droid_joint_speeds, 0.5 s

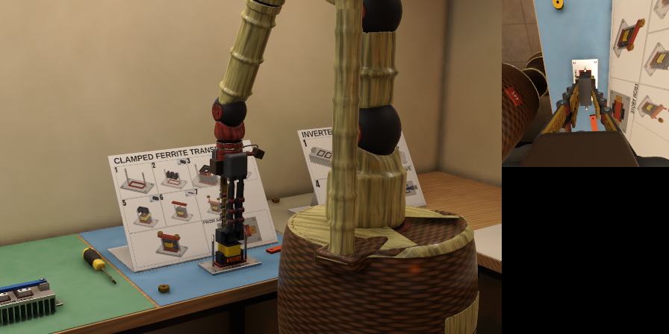R joints 6 1 43 112 0 24 -77, 428 -43 915, 1 0 -100, 94 -33 1, 27. Torso joints 266. Base. Camera -587 1155 1420, 60 -76 -23, -78 -62 0

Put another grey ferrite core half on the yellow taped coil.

[0.00, 0.03, 0.01, -0.02, 0.00, -0.02, 0.02, 0.84, 0.000, 0.000, 0.000, 0.000]
